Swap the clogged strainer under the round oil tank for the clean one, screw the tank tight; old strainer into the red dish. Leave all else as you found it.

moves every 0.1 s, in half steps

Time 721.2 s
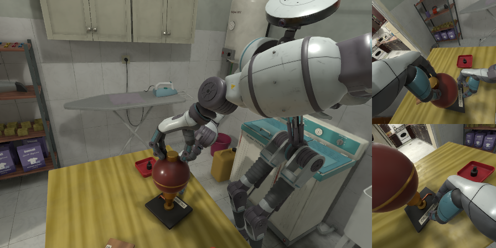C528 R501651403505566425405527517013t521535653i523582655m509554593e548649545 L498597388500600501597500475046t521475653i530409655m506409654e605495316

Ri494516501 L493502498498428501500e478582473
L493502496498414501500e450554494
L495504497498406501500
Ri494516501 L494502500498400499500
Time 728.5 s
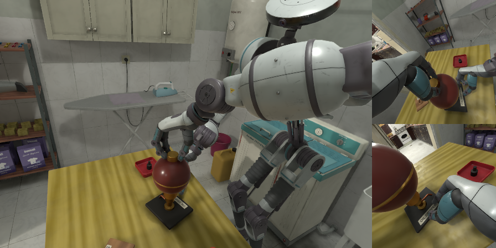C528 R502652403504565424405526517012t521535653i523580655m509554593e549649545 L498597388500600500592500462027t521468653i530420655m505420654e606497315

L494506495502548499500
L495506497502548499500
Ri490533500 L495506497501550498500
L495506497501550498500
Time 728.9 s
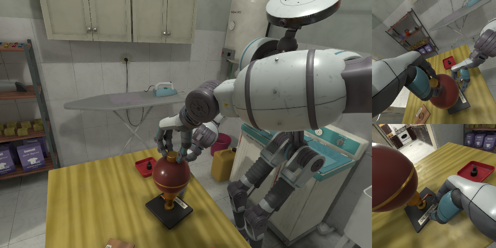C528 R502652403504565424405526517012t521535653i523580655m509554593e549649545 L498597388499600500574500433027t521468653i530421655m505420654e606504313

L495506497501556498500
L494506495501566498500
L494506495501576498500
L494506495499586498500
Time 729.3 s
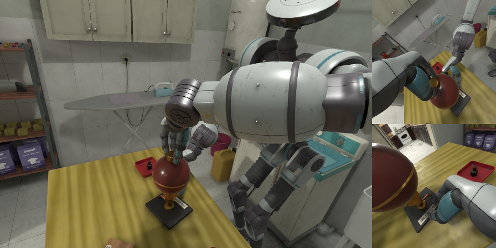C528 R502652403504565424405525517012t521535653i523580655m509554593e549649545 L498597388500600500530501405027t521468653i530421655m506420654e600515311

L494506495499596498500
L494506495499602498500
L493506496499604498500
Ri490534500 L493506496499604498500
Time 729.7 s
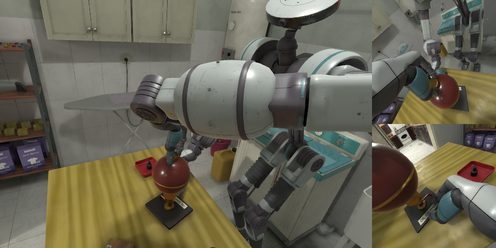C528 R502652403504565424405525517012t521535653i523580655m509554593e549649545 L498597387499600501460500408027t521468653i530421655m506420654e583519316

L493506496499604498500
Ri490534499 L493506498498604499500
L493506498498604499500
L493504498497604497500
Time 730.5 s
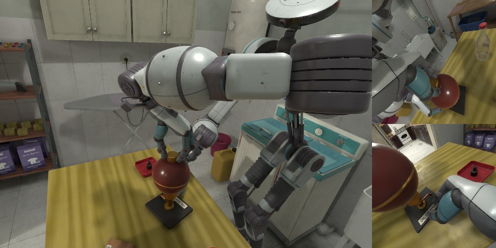C528 R502652403504565424405526517013t521535653i523581654m509554593e548649545 L498597387500600501401500516027t522468653i530420655m506421654e557517332

Ri490532501
L495504497498504501500
R501546498i490531500
L495504497500500500500t503463486m501509497
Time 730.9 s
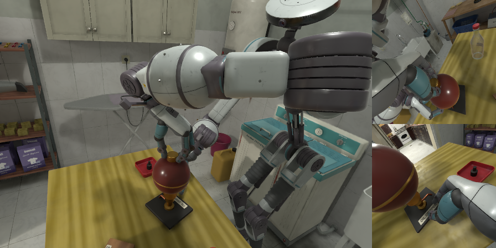C528 R502652403504565424405526517012t521535653i523581655m509554593e549649545 L498597387500600501402500520027t522468653i530420655m506421654e557516333

hold
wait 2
Lt502465488
L495504497498498501500t501483495i500512496m500504498
L495504497498496501500t501500500i500500501m500501500
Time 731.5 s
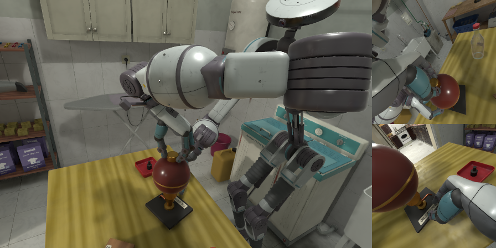C528 R502652403504565424405526517012t521535653i523581655m509554593e549649545 L498597387500600502402500520028t522468653i530420655m506421654e557516333

L495504497498494501500t500501500i500499500m500499500
L493504496498490501500
L493504496498482499500t500499500i500499499m500499500
L493504496499474498500t500501500m500498500
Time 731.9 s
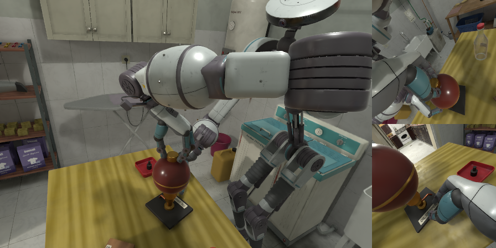C528 R502652403504565424405526517013t521535653i523581655m509554593e549649545 L498597387500600501401500515032t522471653i530418655m506419654e557516333

Ri490530500 L494506495500456500500t500504500i499495500m500494500
L494506495500438500500t499507500i499490500m500490500
L496504495500414500500t499505500i500490500m500492500
L497504497500398500500t499501500i500495500
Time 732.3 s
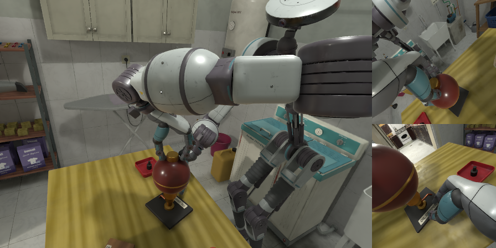C528 R502652403504565424405526517012t521535653i523581655m509554593e549649545 L498597387500600500404500471046t522476653i529409655m506410654e561517329

L497504497500390500500i501500500e572512448
L498504499502388499500i500502500
L498504499502388499500
Ri490530501 L495502497502386501500
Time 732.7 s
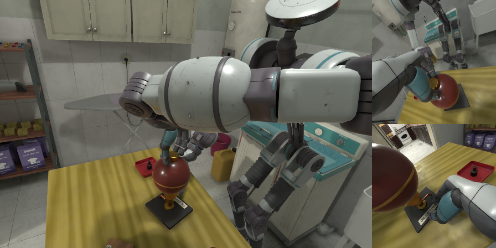C528 R502652403504565424405526517012t521535653i523581655m509554593e548650545 L498598387501600499453499412046t521475653i530409655m506409654e577518319

L494504500502386501500
L496504499502390501500
Ri490530500 L496504499502400501500
L493504498501410502500
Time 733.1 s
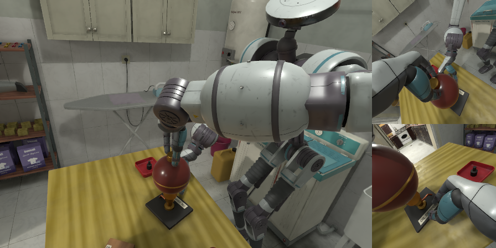C528 R502651403504565424405526517012t521535653i523580656m509554593e549650545 L498597388501600500528499404046t521475653i530409655m506409654e596515312

L493504498501420502500e558462493
L494502500501434502500
Ri490530499 L494504500501444502500
L493504498501448502500
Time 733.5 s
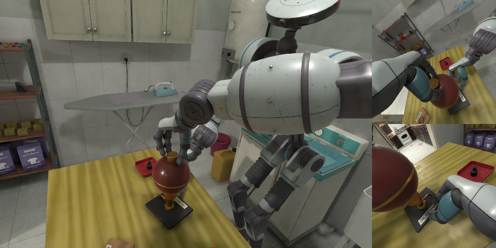C528 R502652403504565424405526517012t521535653i523580655m509554593e549650545 L498597388501600500570499429046t521475653i530409655m506409654e604505313

L493504498501450502500
L495504497498452501500e496428530
Ri490531500 L495504497498454499500e497460518
L495504497499454498500e502500499
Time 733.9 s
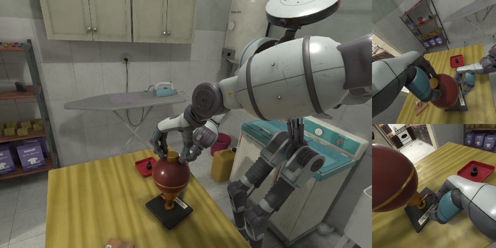C528 R502652403504565424405526517012t521535653i523581654m509554593e549649545 L498597388501600500590500457046t521475653i530409655m506409654e604493317

Ri490530501 L495506497500456500500e504534484
Ri490530501 L493504498498452501500e502552477
L493504498498438501500e489568476
L491506496498424501500e470574482
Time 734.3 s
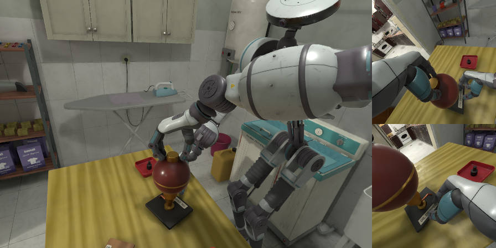C528 R502652403504565424405526517013t521535653i523581654m509554593e549650545 L498598388501600500600499492046t521475653i530409655m506409654e604502314

L490504495500412500500e444544502
Ri490529501 L493504496499406498500e415502529
L491502498498400499500
Ri490528501 L493506498498394499500
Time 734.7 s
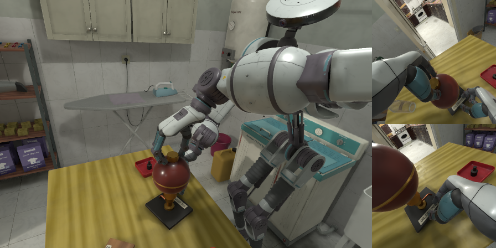C528 R502652403504565424405525517013t521535653i523581655m509554593e549650545 L497597388500600502584499555046t521475653i530409655m506409654e590506317

L493506496497396497500e384472567
L494506495497412497500
L497506497496436495500
L497504497497466497500
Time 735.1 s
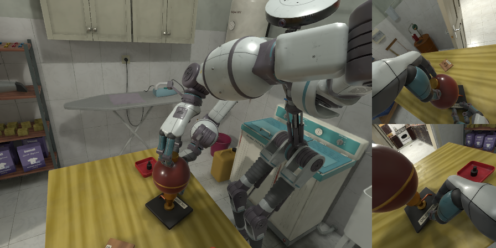C528 R501652403504565424405526517012t521535653i523580655m509554593e549649545 L496597387499600502540499592046t521475653i530409655m506409654e572501327

hold
L497506497499498496500
Le496508499
Ri490530500
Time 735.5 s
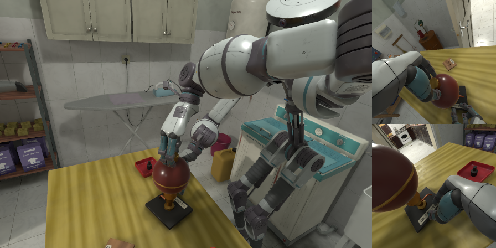C528 R502652403504565424405525517012t521535653i523581655m509554593e549649545 L497597387500600500531500595046t521475653i530409655m506409654e570501329

hold
Lt500498500i500503500m500502500
Lt500495500i500506500m500505500
hold
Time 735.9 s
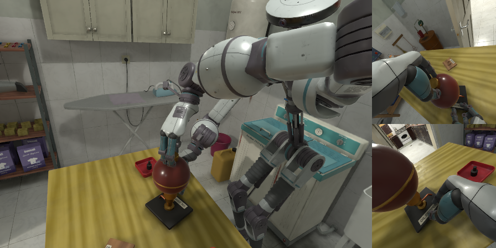C528 R502652403504565424405526517012t521535653i523581655m509554593e549649545 L497597387500600500531500595042t521473653i530412655m506411654e570502329

Lt500496500i500506500m500505500
Lt500496500i500506500m500505500
Lt500501500i500506500m500505500
Li500501500m500505500
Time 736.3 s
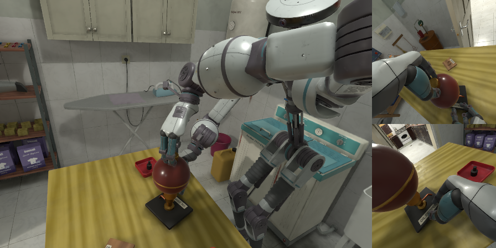C528 R502652403504565424405526517012t521535653i523580655m509554593e549649545 L497597387500600500531500595033t521472653i530418655m506419654e570502329

Lm500505500
Lm500505500
Lm500505500
Lm500506500
L496506499t501488498i500508498m500504498
Ri490531500 Lt502473493i500517495m500509496
Lt504461487i500525491m501513493
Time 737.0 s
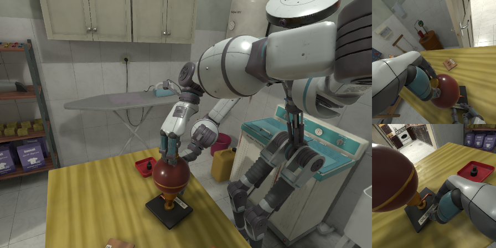C528 R502652403504565424405526517012t521535653i523580655m509554593e549649545 L497597387500600500531500595029t522470653i530420654m505420655e570502329

L495506497502502499500t504461487i499525491m501514494
L496506499502512499500t504461486i499525490m501515494
Ri490531499 L498506499502528499500
L498506499502548499500
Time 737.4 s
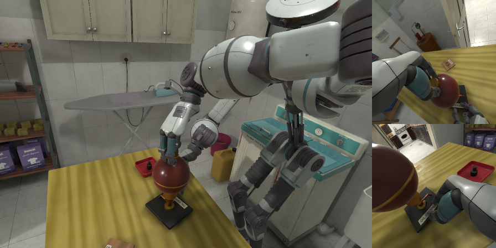C528 R502652403504565424405526517012t521535653i523581655m509554593e549649545 L497597388500600500540500592027t522468653i531421654m505421654e572502327

L498508499502566499500
L498508501502586499500e587522448
L498508501504598499500e606532440
Ri490530501 L500508500504602499500e614538440
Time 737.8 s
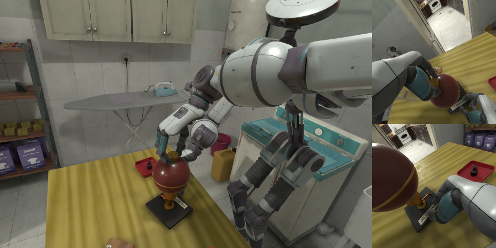C528 R502652403504565424405526517013t521535653i523581654m509554593e549650545 L497597388501600499582500557027t522468653i531421654m505421654e587504318

L500508500504598501500e605540451
L499508498504592499500
Ri490529501 L499510498504588499500e563492486
Ri490528501 L498510499504576499500e535452506
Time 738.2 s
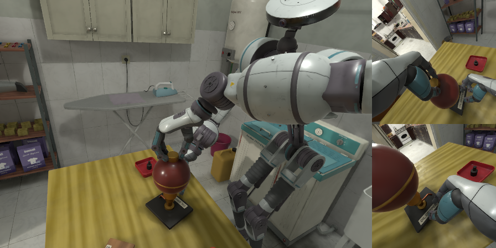C528 R502652403504565424405526517013t521535653i523581654m509554593e549649545 L497597388500600499600500502027t522468653i531421654m505421654e604508312

L498508499504562499500e512434521
Ri490527502 L497508497503552497500e500446521
L497508497503548497500e496482509
Ri491527501 L497508497501548498500e500520492
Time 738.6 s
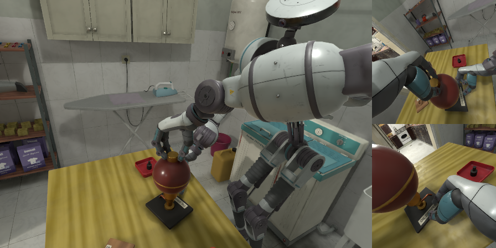C528 R502652403504565424405526517012t521535653i523580655m509554593e549649545 L498597389500600499589500455027t521468653i531422654m505421654e606498315

L497508497501550498500e497542484
L497508497501550498500
L495508497501550498500
Ri490529501 L497508497501554498500
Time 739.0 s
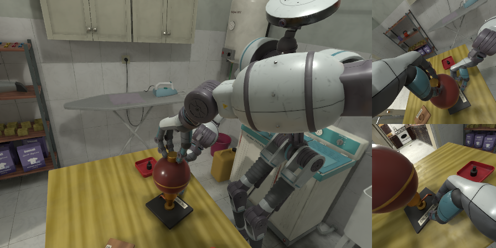C528 R502652403504565425405526517012t521535653i523579655m509554593e549649545 L498597388499600499569500427026t522468653i531422654m505421654e605507312

L497508497501566498500
Ri490530501 L497508497501576498500
L494508495501586498500
L494508495501596496500
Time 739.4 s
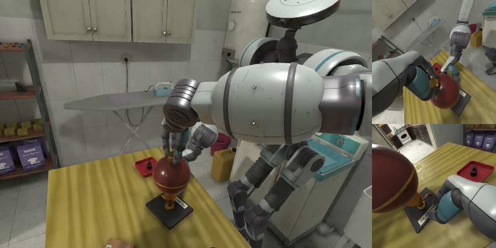C528 R502652403504565425405526517012t521535653i523580655m509554593e549649545 L498597388499600500524500403026t522468653i531422654m505421654e597517311

Ri490530500 L494508495499602496500
Ri490530500 L494508495499604496500
L494508495499604498500
Ri490531500 L493508496499604498500
